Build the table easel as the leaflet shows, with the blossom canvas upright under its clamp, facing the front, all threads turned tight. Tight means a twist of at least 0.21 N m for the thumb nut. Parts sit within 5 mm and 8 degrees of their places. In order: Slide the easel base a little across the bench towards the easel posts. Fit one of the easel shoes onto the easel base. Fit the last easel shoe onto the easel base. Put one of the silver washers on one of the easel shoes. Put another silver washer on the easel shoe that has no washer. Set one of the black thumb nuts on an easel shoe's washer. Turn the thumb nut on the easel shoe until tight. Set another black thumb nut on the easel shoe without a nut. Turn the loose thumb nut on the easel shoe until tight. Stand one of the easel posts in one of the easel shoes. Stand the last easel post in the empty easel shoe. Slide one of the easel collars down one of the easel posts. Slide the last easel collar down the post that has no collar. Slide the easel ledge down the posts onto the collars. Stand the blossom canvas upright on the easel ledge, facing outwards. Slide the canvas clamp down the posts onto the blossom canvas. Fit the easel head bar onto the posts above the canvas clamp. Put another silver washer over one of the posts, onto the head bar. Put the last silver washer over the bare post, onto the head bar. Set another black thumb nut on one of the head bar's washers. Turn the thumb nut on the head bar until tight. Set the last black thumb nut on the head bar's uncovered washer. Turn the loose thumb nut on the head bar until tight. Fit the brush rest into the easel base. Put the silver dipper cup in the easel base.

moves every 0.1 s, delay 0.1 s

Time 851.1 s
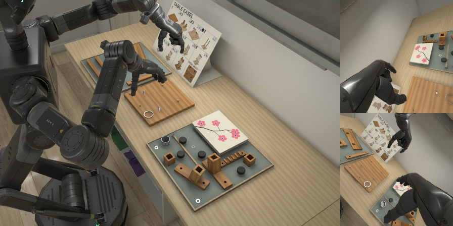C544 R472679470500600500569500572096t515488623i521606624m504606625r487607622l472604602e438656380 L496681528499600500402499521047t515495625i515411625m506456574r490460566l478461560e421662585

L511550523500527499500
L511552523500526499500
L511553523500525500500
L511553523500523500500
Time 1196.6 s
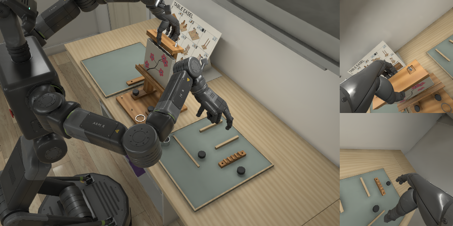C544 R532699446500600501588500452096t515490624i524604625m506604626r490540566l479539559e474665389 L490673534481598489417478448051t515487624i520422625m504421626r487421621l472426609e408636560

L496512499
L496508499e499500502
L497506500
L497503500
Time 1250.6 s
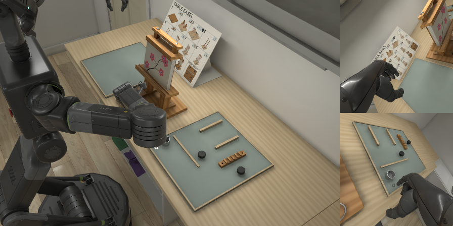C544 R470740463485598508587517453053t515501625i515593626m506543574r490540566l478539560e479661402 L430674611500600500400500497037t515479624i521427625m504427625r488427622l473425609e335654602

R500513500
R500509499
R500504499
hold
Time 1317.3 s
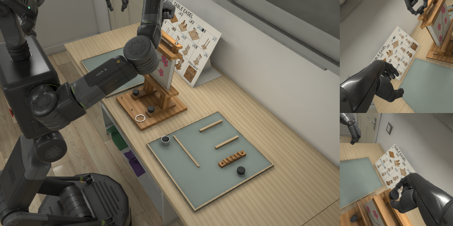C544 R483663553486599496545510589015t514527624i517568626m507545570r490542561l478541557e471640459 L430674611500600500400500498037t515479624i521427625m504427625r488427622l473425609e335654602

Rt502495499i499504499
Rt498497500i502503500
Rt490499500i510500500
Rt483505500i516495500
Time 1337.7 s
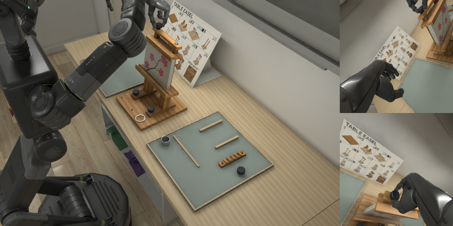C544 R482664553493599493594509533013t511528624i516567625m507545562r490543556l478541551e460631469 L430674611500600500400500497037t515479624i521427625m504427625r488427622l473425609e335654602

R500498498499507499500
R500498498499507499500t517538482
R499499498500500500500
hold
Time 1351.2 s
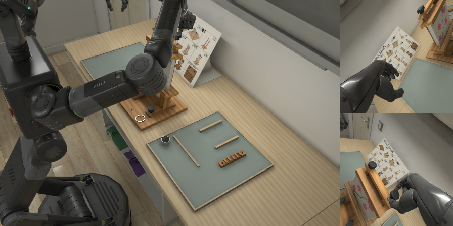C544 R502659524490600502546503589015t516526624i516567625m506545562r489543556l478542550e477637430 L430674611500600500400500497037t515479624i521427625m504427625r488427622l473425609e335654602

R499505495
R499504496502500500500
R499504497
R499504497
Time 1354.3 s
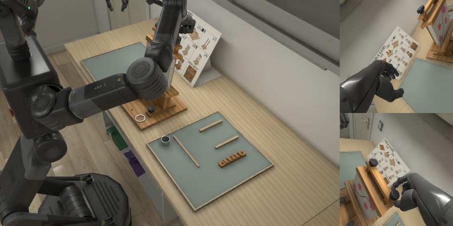C544 R502663523490599504546501589010t504530624i527565626m506545569r490542561l478540555e477638427 L430674611500600500400500497037t515479624i521427625m504427625r488427622l473425609e335654602

Rt512508498i492491497
Rt510509497i494490497
R499498499501501500500t508510497
Rt504498500i498502500
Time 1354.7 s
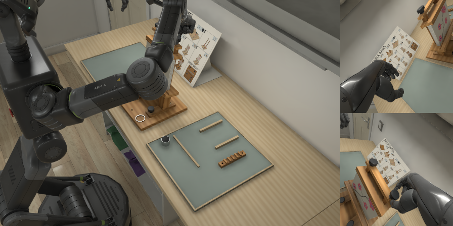C544 R502663523490599503545502589015t514527624i516568625m506545569r490542562l478540555e477638427 L430674611500600500400500497037t515479624i521427625m504427625r488427622l473425609e335654602

Rt502496500i499504500
Rt499496500i501504500
R500499498500500500500t492498500i508502500
Rt485503500i515497500
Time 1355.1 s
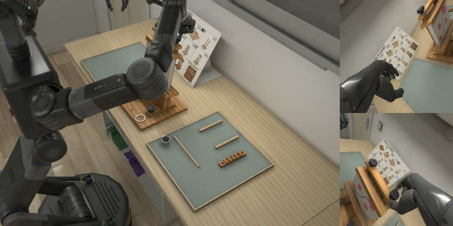C544 R501663523490599504546501589020t517523624i515571625m506545569r490542562l478540555e477638427 L430674611500600500400500497037t515479624i521427625m504427625r488427622l473425609e335654602

Rt482507500i516493500
Rt488509500i511491500
Rt497509500i503491499
Rt505510499i496490498
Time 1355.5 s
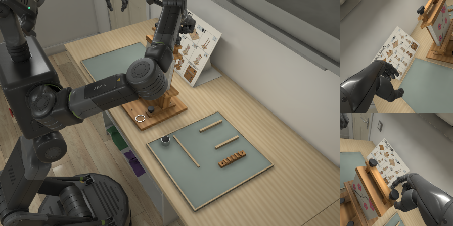C544 R502663523490599504546501589012t498528624i533566626m506545569r490542562l478540555e477638427 L430674611500600500400500497037t515479624i521427625m504427625r488427622l473425609e335654602

Rt508511499i493490498
Rt508506500i494493498
Rt509505500
Rt510505499i494494497
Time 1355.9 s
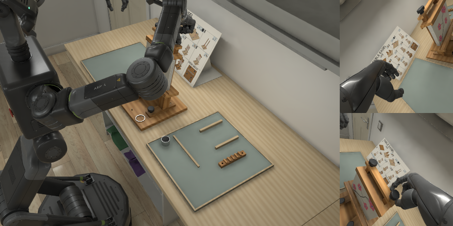C544 R502663523490599504546501589005t500533624i531561626m506545569r490542562l478540555e477638427 L430674611500600500400500497037t515479624i521427625m504427625r488427622l473425609e335654602

Rt511505498i493494497
Rt512505498i492494497
Rt513506498i492493497
Rt512508498i492492497
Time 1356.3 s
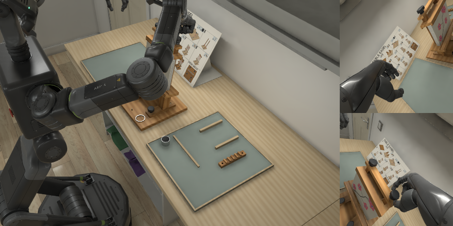C544 R502663523490599504546501589011t505529624i526565625m506545569r490542562l478540555e477638427 L430674611500600500400500497037t515479624i521427625m504427625r488427622l473425609e335654602

Rt511509498i493491498
Rt509510498
Rt504499500i497500500
Rt502496499i499503499
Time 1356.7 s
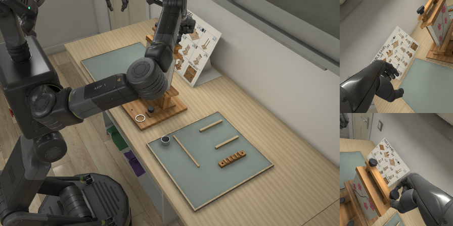C544 R502663523490599504546501589015t516527624i515568626m506545569r490542562l478540555e477638427 L430674611500600500400500498037t515479624i521427625m504427625r488427622l473425609e335654602

Rt501495499i500504499
Rt496497500i505503500
Rt488501500i512499500
Rt482506500i516494500
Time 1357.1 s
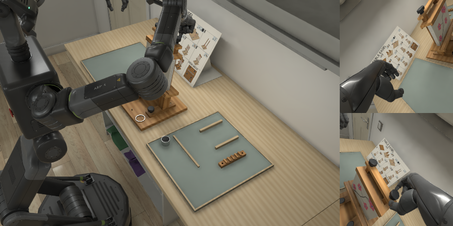C544 R502663523490599504546501589022t516522624i516572625m506545569r490542562l478540555e477638427 L430674611500600500400500497037t515479624i521427625m504427625r488427622l473425609e335654602

Rt484509500i514492500
Rt493509500i507491500
Rt502510500i498490499
Rt508511499i494489497
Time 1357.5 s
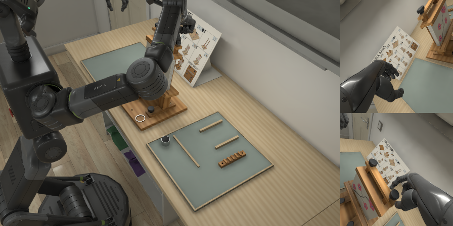C544 R502663523490599504546501589010t497530624i534564625m506545569r490542562l478540555e477638427 L430674611500600500400500497037t515479624i521427625m504427625r488427622l473425609e335654602

Rt509507500i494492498
Rt509505500
Rt510505500i494494498
Rt510505499i492494498
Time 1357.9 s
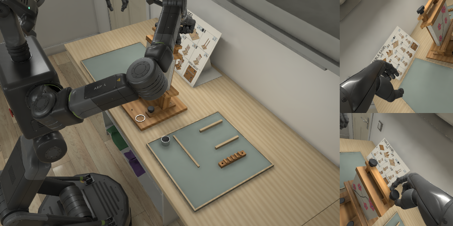C544 R502663523490599504546501589005t501533624i531561625m506545569r490542562l478540555e477638427 L430674611500600500400500497037t515479624i521427625m504427625r488427622l473425609e335654602

Rt511505498i491494497
Rt512506498i491493497
Rt513507498i493492497
Rt512508497i493491497
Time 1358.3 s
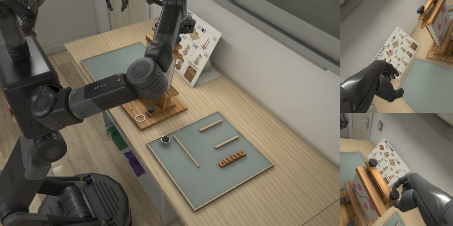C544 R502663523490599504546501589011t505529624i525566626m506545569r490542562l478540555e477638427 L430674611500600500400500497037t515479624i521427625m504427625r488427622l473425609e335654602

Rt510510497
Rt506500500i496500500
Rt503498500i498503500
Rt502496500i499504500
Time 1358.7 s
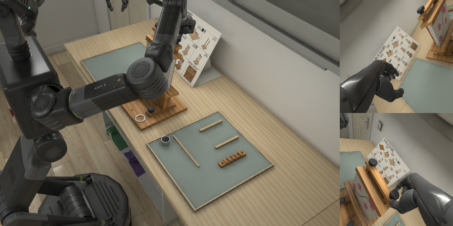C544 R502663523490599504546501589016t516526624i515568626m506545569r490542562l478540555e477638427 L431674611500600500400500498037t515479624i521427625m504427625r488427622l473425609e335654602

Rt498496499i502503499
Rt491499500i509500500
Rt483504500i515496500
Rt483508500i516492500
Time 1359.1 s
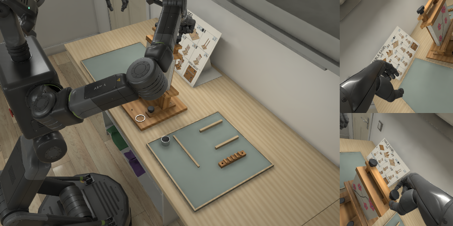C544 R502663523490599504546501589021t514522624i518572625m506545569r490542562l478540555e477638427 L430674611500600500400500497037t515479624i521427625m504427625r488427622l473425609e335654602

Rt490509500i510492500
Rt499509500i501491499
Rt506510499i495490498
Rt508510499i494490497
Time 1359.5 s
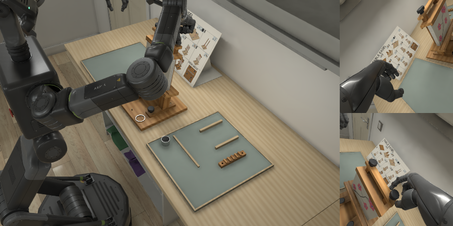C544 R502663523490599504546501589007t498532624i533563626m506545569r490542562l478540555e477638427 L430674611500600500400500497037t515479624i521427625m504427625r488427622l473425609e335654602

Rt509506500i495493498
Rt509505500i494493498
Rt510505499i493494497
Rt511505498i492494497
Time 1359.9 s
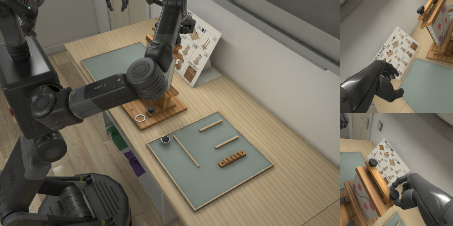C544 R502663523490599504546501589006t501533624i531562626m506545569r490542562l478540555e477638427 L430674611500600500400500497037t515479624i521427625m504427625r488427622l473425609e335654602

Rt512506498i492494497
Rt513507498i492493497
R499499498t512508497i492492497
Rt511509497i494490497
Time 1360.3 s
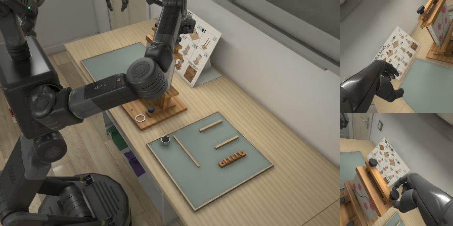C544 R502663523490599504546501589013t508528624i522567626m506545569r490542562l478540555e477638427 L430674611500600500400500497037t515479624i521427625m504427625r488427622l473425609e335654602

Rt509510497
Rt504498500i498501500
Rt502495500i499504500
Rt500495500i500504500
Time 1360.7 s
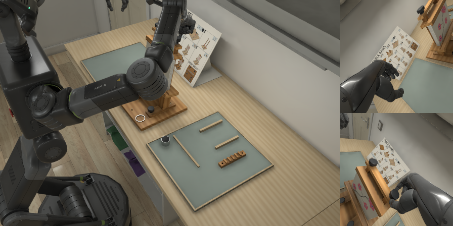C544 R502663523490599504546501589016t517526624i515569625m506545569r490542562l478540555e477638426 L430674611500600500400500498037t515479624i521427625m504427625r488427622l473425609e335654602

Rt494497500i506502500
Rt486502500i513498500
Rt482507500i517493500
Rt486509500i513491500
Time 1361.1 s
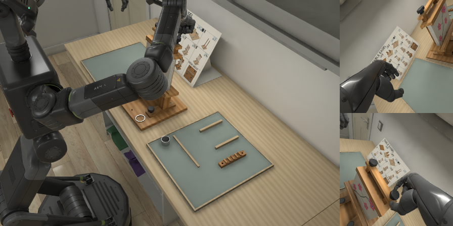C544 R501663523490599504546501589021t511522624i521572626m506545569r490542562l478540555e477638426 L430674611500600500400500497037t515479624i521427625m504427625r488427622l473425609e335654602

Rt495509500i505491499
Rt504510499i497490498
Rt508511499i493490497
Rt509506500i494493498
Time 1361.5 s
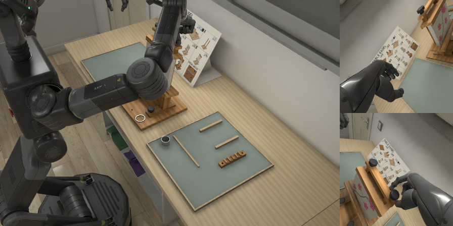C544 R501663523490599504546501589005t499533624i533561625m506545569r490542562l478540555e477638426 L430674611500600500400500497037t515479624i521427625m504427625r488427622l473425609e335654602

Ri494493498
Rt509505500i494494498
Rt510505499i493494498
Rt512505498i492494497
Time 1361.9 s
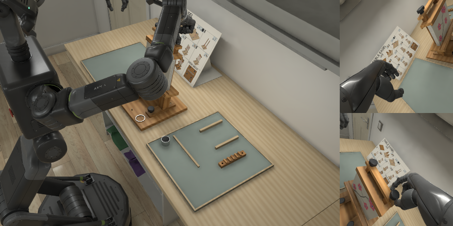C544 R501663523490599504546501589007t501532624i529563625m506545569r490542562l478540555e477638426 L430674611500600500400500497037t515479624i521427625m504427625r488427622l473425609e335654602

Rt513506498i492493497
Rt513507498i492492497
Rt512509497i494491497
Rt510510497i496490497
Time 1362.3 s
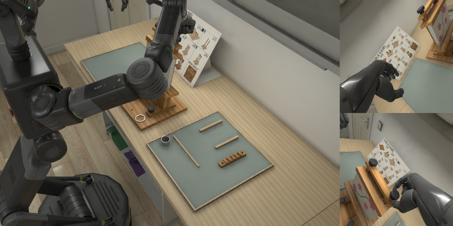C544 R502663523490599504546501589014t510528624i520567626m506545569r490542562l478540555e477638426 L430674611500600500400500497037t515479624i521427625m504427625r488427622l473425609e335654602

Rt505499500i497500500
Rt503496500i498503500
Rt501495500i498504500
Rt497497500i503503500
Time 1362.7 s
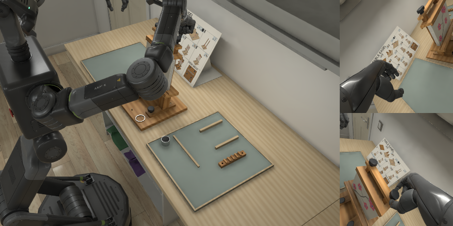C544 R502663523490599504546501589018t517525624i515570626m506545569r490542562l478540555e477638426 L430674611500600500400500498037t515479624i521427625m504427625r488427622l473425609e335654602

Rt489500500i511500500
Rt483505500i516495500
Rt483509500i515492500
Rt491509499i508491499
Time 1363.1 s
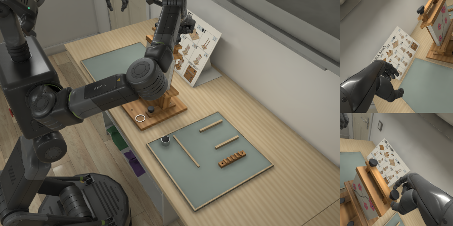C544 R501663523490599504546501589020t507524624i526571626m506545569r490542562l478540555e477638426 L430674611500600500400500497037t515479624i521427625m504427625r488427622l473425609e335654602

Rt501510499i500491498
Rt507510499i494490498
Rt508509499i494490498
Rt509506500i495493498
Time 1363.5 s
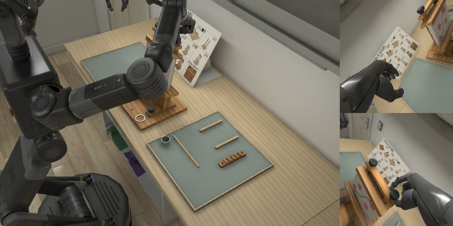C544 R501663523490599504546501589005t499534624i532561625m506545569r490542562l478540555e477638426 L430674611500600500400500497037t515479624i521427625m504427625r488427622l473425609e335654602

Rt509505500i494494498
Rt510504499i493494497
Rt511505498i492494497
Rt513505498i492493497
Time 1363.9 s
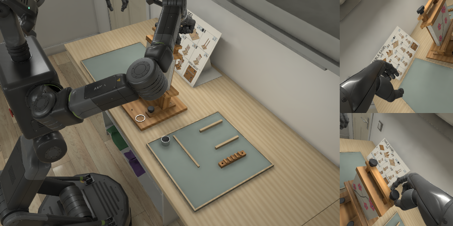C544 R501663523490599504546501589008t502532624i529563626m506545569r490542562l478540555e477638426 L430674611500600500400500497037t515479624i521427625m504427625r488427622l473425609e335654602

Rt513507498i492493497
Rt513508498i493491497
Rt511509498i495490498
hold
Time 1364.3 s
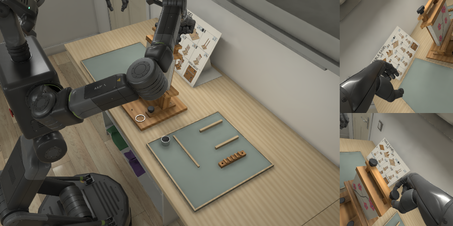C544 R502663523490599504546501589014t512527624i519568625m506545569r490542562l478540555e477638426 L430674611500600500400500497037t515479624i521427625m504427625r488427622l473425609e335654602

Rt503498500i497501500
Rt502495500i498504500
Rt499495500i500504499
R500500499t492498500i507501500
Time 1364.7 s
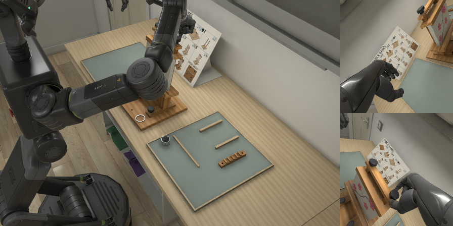C544 R501663523490599504546501589018t517525624i515570626m506545569r490542562l478540555e477638426 L430674611500600500400500498037t515479624i521427625m504427625r488427622l473425609e335654602

Rt484503500i514497500
Rt482508500i517493500
Rt488509499i512492499
Rt497509500i503491499
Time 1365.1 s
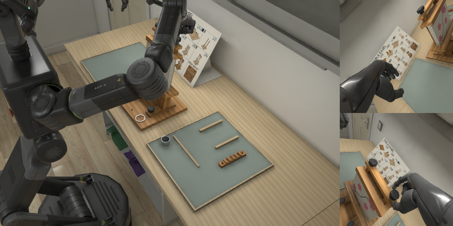C544 R502663523490599504546501589017t502525624i529569626m506545569r490542562l478540555e477638427 L430674611500600500400500497037t515479624i521427625m504427625r488427622l473425609e335654602

Rt505510499i496490498
Rt508510499i493490498
Rt509506500
Rt509505500i495493498
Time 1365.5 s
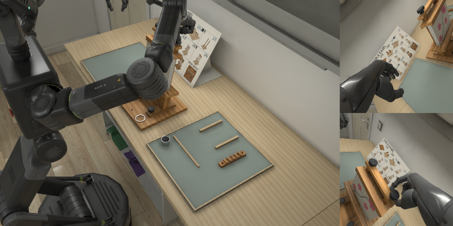C544 R502663523490599504546501589004t499534624i531561625m506545569r490542562l478540555e477638427 L430674611500600500400500497037t515479624i521427625m504427625r488427622l473425609e335654602

Rt510505499i494494497
Rt511505498i493494497
Rt512505498i492494497
Rt513506498i492493497
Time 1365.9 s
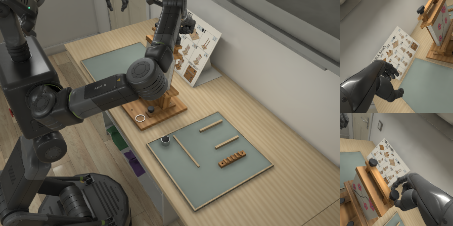C544 R502663523490599504546501589009t503531624i528564625m506545569r490542562l478540555e477638427 L430674611500600500400500497037t515479624i521427625m504427625r488427622l473425609e335654602

Rt513508498i493492498
R499498498t512509498i494491498
Ri496490498
Rt505499500i497500500
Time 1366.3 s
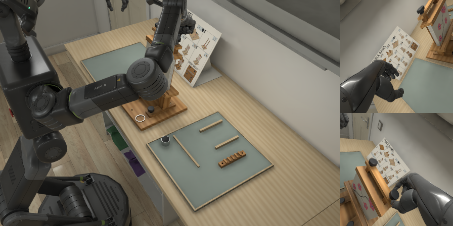C544 R502663523490599504546501589014t512527624i519568626m506545569r490542562l478540555e477638427 L430674611500600500400500497037t515479624i521427625m504427625r488427622l473425609e335654602

Rt503496499i498503499
Rt502496499i499504499
Rt495497500i504503500
Rt487501500i512499500
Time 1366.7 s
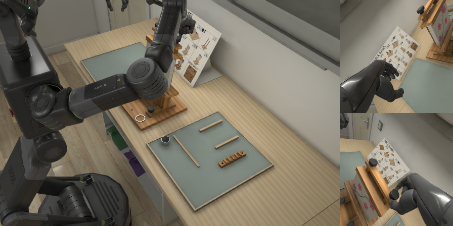C544 R501663523490599504546501589019t518524624i515571625m506545569r490542562l478540555e477638427 L430674611500600500400500497037t515479624i521427625m504427625r488427622l473425609e335654602

Rt482506500i517494500
Rt484509500i514492500
Rt493509500i506492499
Rt502510500i498491499
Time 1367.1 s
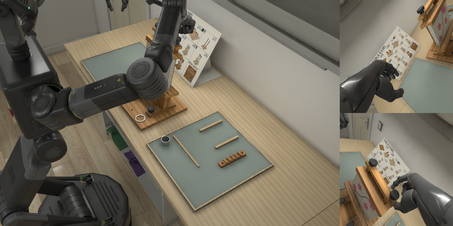C544 R501663523490599504546501589014t499527624i532567626m506545569r490542562l478540555e477638427 L430674611500600500400500497037t515479624i521427625m504427625r488427622l473425609e335654602

Rt508511499i494489498
Rt509506500
Rt509505500i495493498
Rt509505500i494494498
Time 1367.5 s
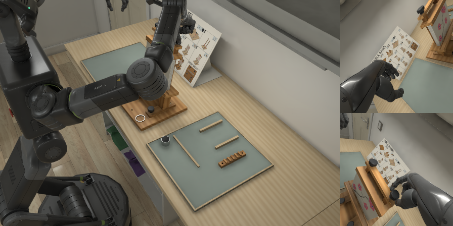C544 R501663523490599504546501589004t500534624i531561625m506545569r490542562l478540555e477638426 L430674611500600500400500497037t515479624i521427625m504427625r488427622l473425609e335654602

Rt510505499i493494497
Rt512505498i492494497
Rt513506498i492494497
Rt513507497i492493497
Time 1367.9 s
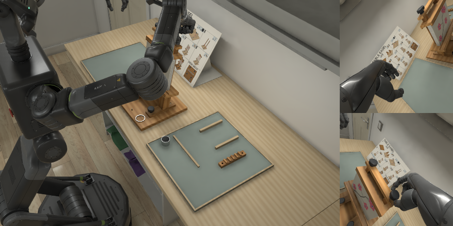C544 R501663523490599504546501589010t504530624i527565626m506545569r490542562l478540555e477638427 L430674611500600500400500497037t515479624i521427625m504427625r488427622l473425609e335654602

Rt512508497i493491497
Rt510509497i494490497
Rt506500500i496500500
Rt503498500i498503500
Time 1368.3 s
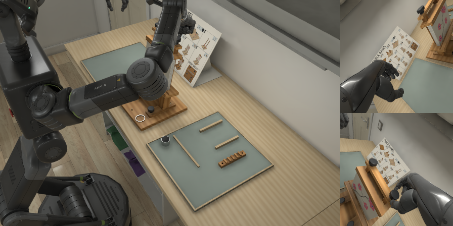C544 R502663523490599504546501589015t515526624i516568625m506545569r490542562l478540555e477638427 L430674611500600500400500498037t515479624i521427625m504427625r488427622l473425609e335654602

Rt502496500i499504500
Rt498497500i502503500
Rt490499500i509501500
Rt484504500i516496500
